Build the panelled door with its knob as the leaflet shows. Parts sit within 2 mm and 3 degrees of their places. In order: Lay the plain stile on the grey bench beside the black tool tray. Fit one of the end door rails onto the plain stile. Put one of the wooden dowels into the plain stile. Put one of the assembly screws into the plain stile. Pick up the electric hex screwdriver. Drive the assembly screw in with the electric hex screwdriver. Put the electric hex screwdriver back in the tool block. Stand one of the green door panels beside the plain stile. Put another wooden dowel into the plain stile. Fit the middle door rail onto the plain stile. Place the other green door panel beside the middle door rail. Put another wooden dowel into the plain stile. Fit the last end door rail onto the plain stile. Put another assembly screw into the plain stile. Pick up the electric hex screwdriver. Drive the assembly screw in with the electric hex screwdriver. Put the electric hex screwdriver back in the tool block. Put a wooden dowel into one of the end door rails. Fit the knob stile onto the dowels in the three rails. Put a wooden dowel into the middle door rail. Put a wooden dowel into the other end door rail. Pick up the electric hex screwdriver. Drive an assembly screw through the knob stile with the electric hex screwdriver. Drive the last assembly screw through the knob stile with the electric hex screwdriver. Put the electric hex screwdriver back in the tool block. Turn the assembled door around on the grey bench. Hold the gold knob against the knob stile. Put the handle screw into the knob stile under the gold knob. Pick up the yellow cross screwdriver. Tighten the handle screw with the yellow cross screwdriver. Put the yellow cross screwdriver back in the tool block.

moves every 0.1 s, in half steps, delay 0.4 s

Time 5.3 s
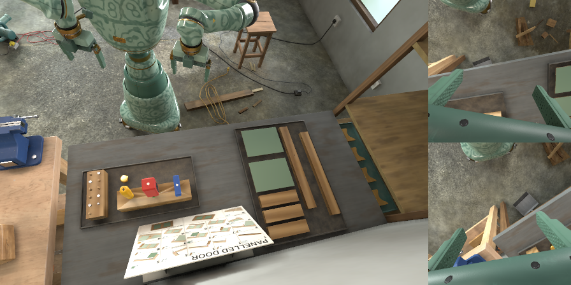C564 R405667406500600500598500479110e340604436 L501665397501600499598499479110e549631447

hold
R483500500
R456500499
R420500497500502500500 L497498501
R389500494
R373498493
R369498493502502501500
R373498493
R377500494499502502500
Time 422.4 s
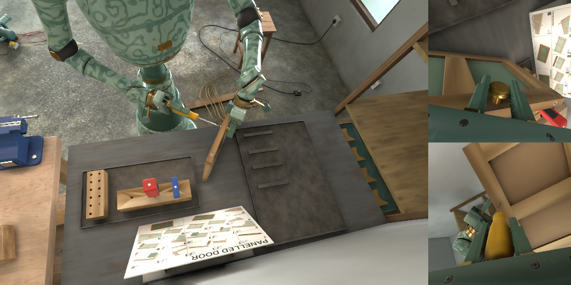C564 R502681366593501462508597522030e387659412 L540684348486591460466458416030e552634443

R519498494508500496500
R515498495545500482500
R507498498584500466500
R503498499605500457500
R502500501610500454500e490498462
R503498499610498454500
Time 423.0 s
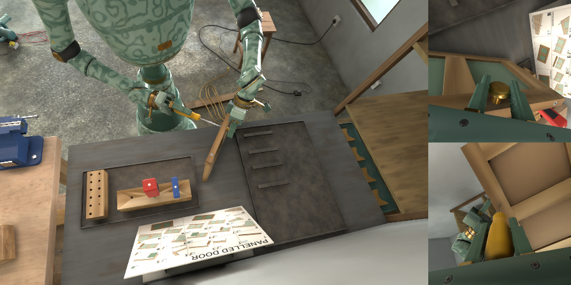C564 R504681365593501462510596526030e389659412 L541684348487591460466458416030e552634443

R503498499609498456500
R503498499611498457500
R504498499612500455500
R504498499610498454500
R503496499610498454500
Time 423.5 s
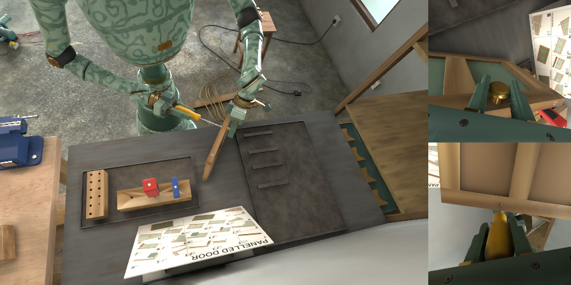C564 R504681365593501463535527590030e387659405 L541684348487591460466458416030e552634443

R503496497609498456500
R503496499609498456500
R503496499610498454500
R504496499612500455500
R505496498612498455500
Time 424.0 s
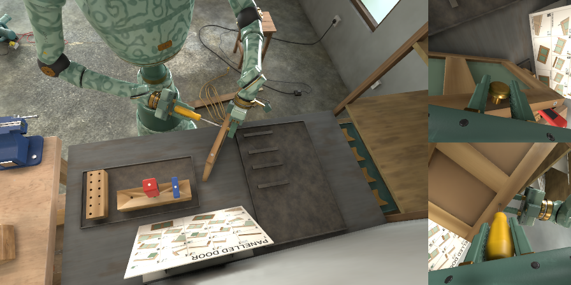C564 R504681365594501465525428565030e385657393 L541684348487591460466458416030e552634443

R503498499610498454500
R503498497610498454500
R503496499611498457500
R503496499611498457500
R504498499612500455500
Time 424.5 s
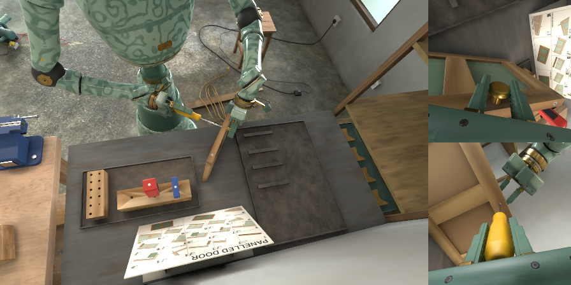C564 R504681365594500465489405472030e386654381 L541684348487591460466458416030e552634443

R504498499610500454500
R503498497602498458500
R503498497567498473500
hold
hold
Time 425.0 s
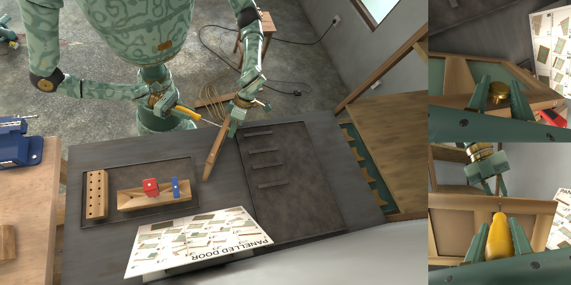C564 R504681365593498463464481409030e388652373 L541684348487591460466458416030e552634443

hold
R495498502
R485498505495500502500
R487498506458500517500
R494498504416500534500
R499498502394500541500
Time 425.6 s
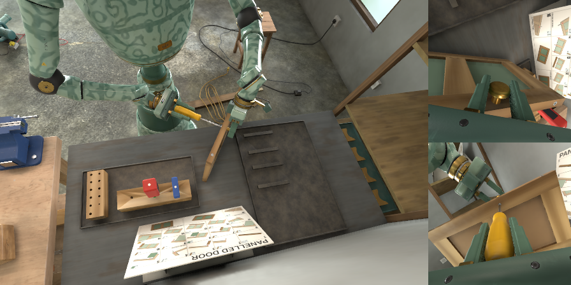C564 R504681365593498463464522409030e389651371 L541684348487591460466458416030e552634443

R500498500392500542500
R500500500391500544500
R499500502391500544500
R497500501392500542500
R497500501392500542500e492508529
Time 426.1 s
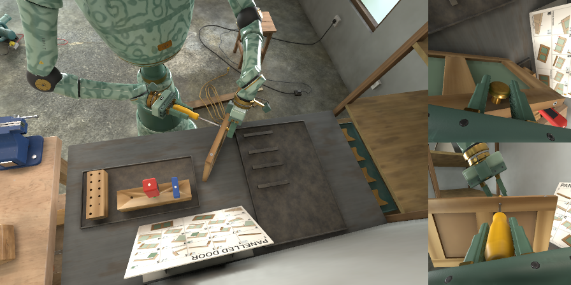C564 R502681366593498464465469412030e386652374 L540684348486591460466458416030e552634443

R499500502391502544500
R499498502391502544500
R500498500392500542500
R500500500392500542500
R498500499391502544500
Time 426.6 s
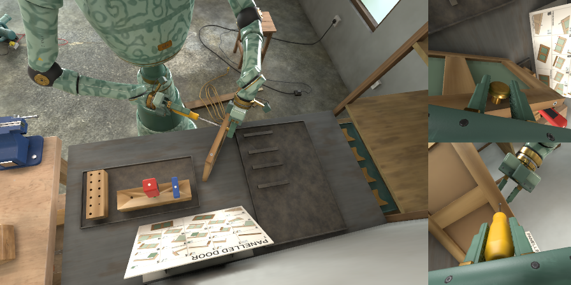C564 R502681366594499466493402483030e384654381 L540684348486591460466458416030e552634443

R497500501391502544500
R498500499391500544500
R498500499392500542500
R498500499393502543500
R500500500393502543500
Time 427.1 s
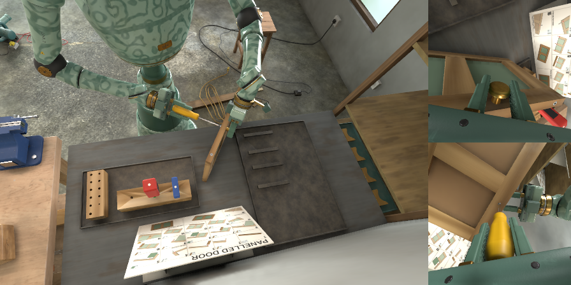C564 R502681366594501465528437572030e383657394 L540684348486591461466458416030e552634443

R500498500391500544500
R499498502391500544500
R498496499392500542500
R499498502399500538500
R499498502436500524500
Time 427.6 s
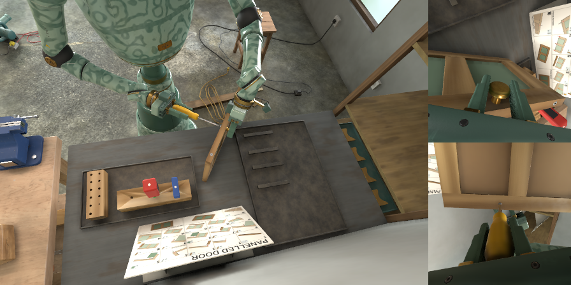C564 R502681366593501463534537586030e385658406 L540684348486591461466458416030e552634443

hold
R500498500497500501500
hold
R500500500500500500500
R502500501
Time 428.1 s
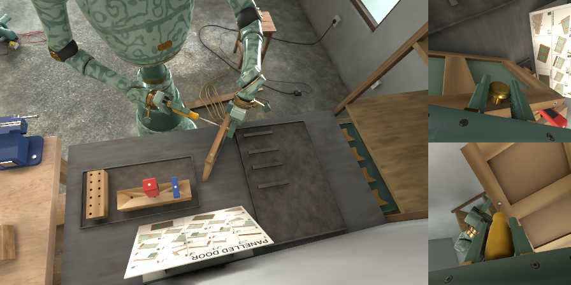C564 R502681366593500462509597523030e387659412 L540684348486591460466458416030e552634443

R511498498
R519498494505500498500
R517500493540500484500
R510500497577500468500
R504498499599500461500e493500468
R503498499601498460500
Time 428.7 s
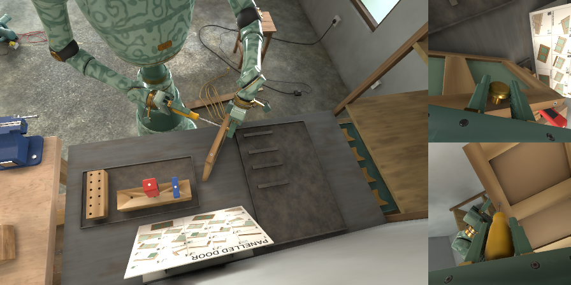C564 R503681365593500462508597521030e388659412 L540684348486591460466458416030e552634443

R503498497602498458500
R505498498594498462500
R505498498562500475500
hold
R503498499505500498500
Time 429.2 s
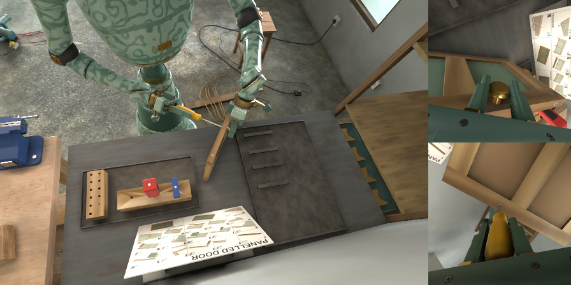C564 R504681365593501462529560574030e387659407 L541684348487591460466458416030e552634443

hold
R505498498508500496500
R505498498540500483500
R505498498577500468500
R505496498597498460500
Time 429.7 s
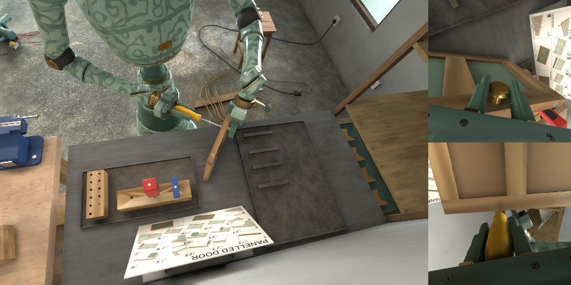C564 R504681365593502464536515592030e386659402 L541684348487591460466458416030e552634443

R503496497601498460500
R505496498601500460500
R505498498594500462500
R503498497560500475500
R503498497525498490500
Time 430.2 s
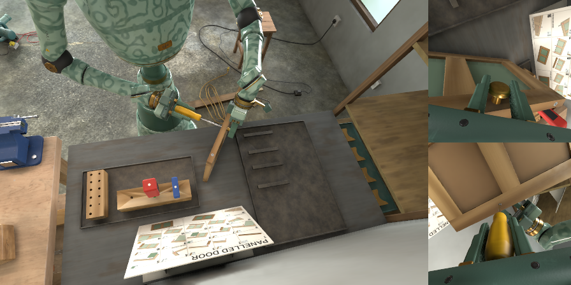C564 R504681365593501464534466588030e385658397 L541684348487591460466458416030e552634443

hold
hold
R505498498540500483500
R505496498582500468500
R505496498600500459500
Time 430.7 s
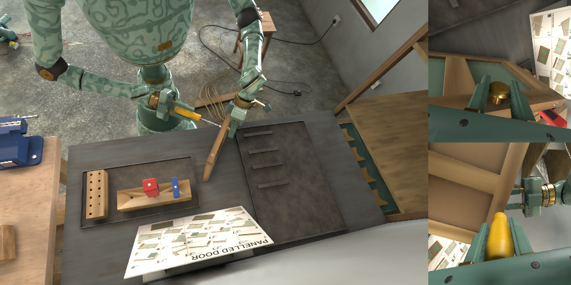C564 R504681365594501465519414548030e385656388 L541684348487591461466458416030e552634443

R505498498602500458500
R503498497602500458500
R503496497594498462500
R503496497562498475500
hold
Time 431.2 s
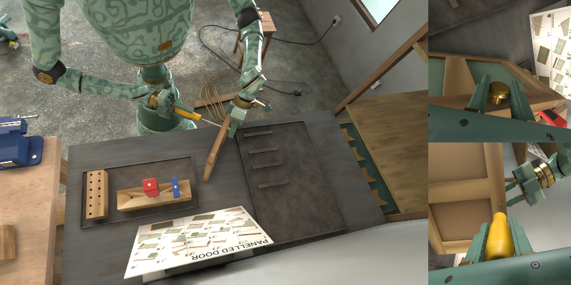C564 R504681365594500465502400504030e385655383 L541684348487591460466458416030e552634443

R505498498505500498500
hold
R505498498507500498500
R505498498540500484500
R505498498575500469500
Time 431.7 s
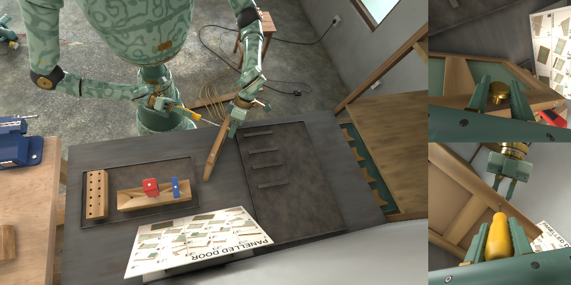C564 R504681365594499465478420444030e387653376 L541684348487591461466458416030e552634443

R505498498594500462500
R503498497599498461500
R503498497599498461500
R505498498592498463500
R505498498559500477500
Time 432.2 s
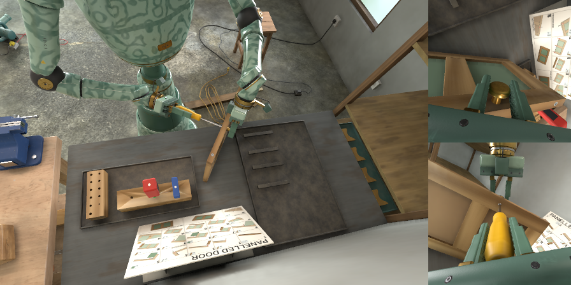C564 R504681365593498464470441425030e388653375 L541684348487591460466458416030e552634443

R505498498524498492500
hold
hold
R494498504
R485498507495500502500
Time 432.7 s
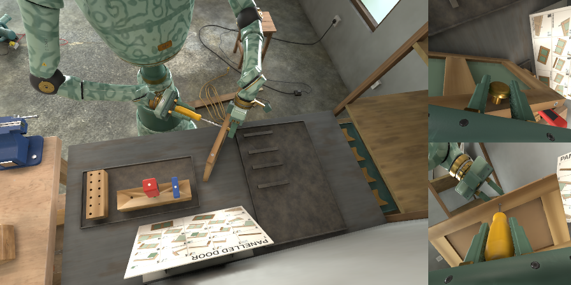C564 R504681365593498463464520409030e389652371 L541684348487591461466458416030e552634443

R485498507458500517500
R492498504416500534500
R497500501394500541500
R500500500392500542500
R500500500392500542500
